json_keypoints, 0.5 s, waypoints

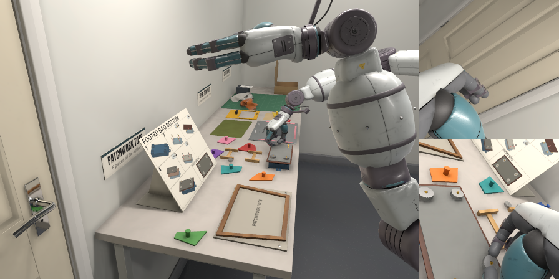R 749 -441 47, -1 0 -100, 76 64 -1, 8, tips 24 38 133, 27 76 135, 9 56 79. L 838 366 588, 89 -45 -9, -43 -88 19, 119, tips 21 14 152, 30 -130 154, 6 -130 154. Base. Camera 672 1017 636, 26 -89 -36, -96 -28 -1
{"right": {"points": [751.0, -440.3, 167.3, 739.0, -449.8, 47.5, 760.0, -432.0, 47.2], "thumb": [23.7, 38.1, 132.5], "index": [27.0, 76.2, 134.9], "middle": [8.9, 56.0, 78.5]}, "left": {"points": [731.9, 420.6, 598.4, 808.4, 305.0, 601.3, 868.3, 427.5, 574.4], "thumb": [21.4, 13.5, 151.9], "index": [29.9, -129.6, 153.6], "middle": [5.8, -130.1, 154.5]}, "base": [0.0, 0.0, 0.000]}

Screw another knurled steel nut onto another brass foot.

{"right": {"points": [750.1, -441.4, 166.3, 739.7, -444.2, 46.4, 759.0, -439.1, 46.3], "thumb": [25.2, 43.5, 131.1], "index": [27.9, 70.3, 132.4], "middle": [8.9, 56.2, 78.2]}, "left": {"points": [732.5, 420.1, 598.3, 809.1, 304.6, 601.2, 868.8, 427.1, 574.2], "thumb": [21.3, 13.5, 151.9], "index": [29.9, -129.5, 153.6], "middle": [5.8, -130.0, 154.5]}, "base": [0.0, -0.1, 0.000]}
